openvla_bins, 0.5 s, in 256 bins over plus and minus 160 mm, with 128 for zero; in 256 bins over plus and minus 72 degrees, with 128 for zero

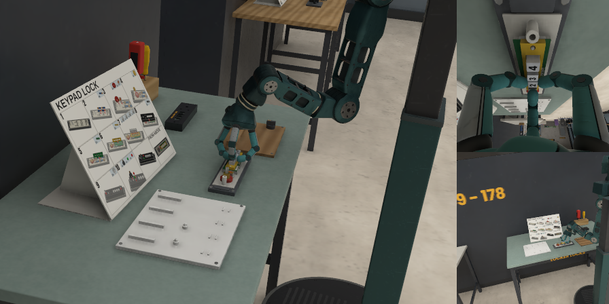R 13 25 1693, -16 99 -1, 76 12 -64, 16, tips 0 -18 136, 16 9 137, -11 6 133. Base. Camera 744, 9 -91 -40

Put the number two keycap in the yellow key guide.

128 128 128 128 128 128 40 128 126 128 129 129 128 127 129 128 128 128 128
